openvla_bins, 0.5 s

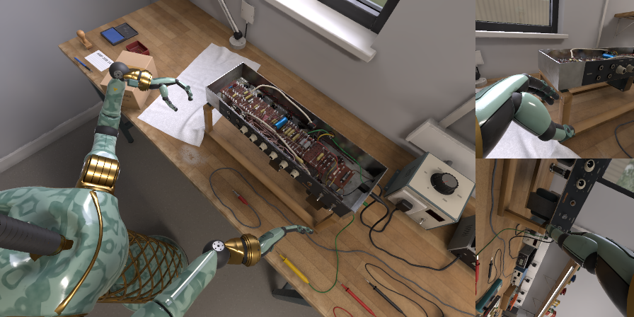R 138 227 566, 77 61 20, 52 -78 35, 15, tips 57 74 73, 26 98 98, 5 104 104. L -183 -184 794, 53 76 37, -74 63 -25, 48, tips 12 -9 104, 18 -69 105, 4 -69 105. Camera 809, 7 -47 -88

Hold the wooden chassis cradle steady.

166 131 157 86 141 72 48 128 128 128 128 128 128 128 128 128 146 132 183 97 115 79 152 128 128 128 128 128 128 128 128 128
